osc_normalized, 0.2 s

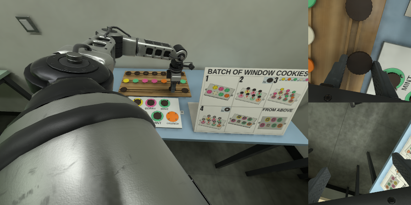R 305 -153 400, 0 0 -100, 0 100 0, 110. L 441 413 59, 0 0 -100, -58 -82 0, 43. Base. Head 57 50. Camera 82 65 500, 35 54 -77, 84 -54 0

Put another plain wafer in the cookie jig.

[0.000, 0.000, 0.000, 0.000, 0.000, 0.000, -1.00, -0.255, -0.051, 0.035, 0.000, 0.000, 0.000, 0.32, 0.000, 0.000, 0.000, 0.000, 0.000]
